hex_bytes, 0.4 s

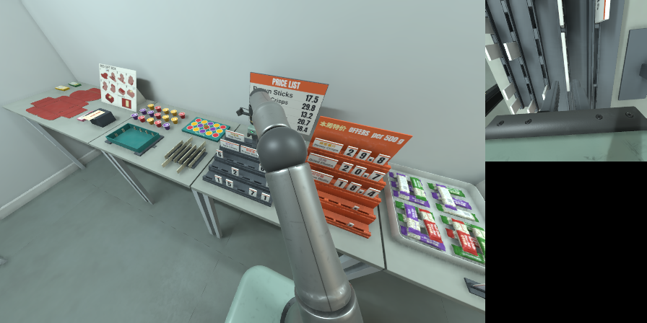R 64 512 596, 0 100 0, 42 0 91, 22. Base. Camera 684, 0 73 68, 100 0 0

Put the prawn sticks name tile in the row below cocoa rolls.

913812A25800800800CD3800800800
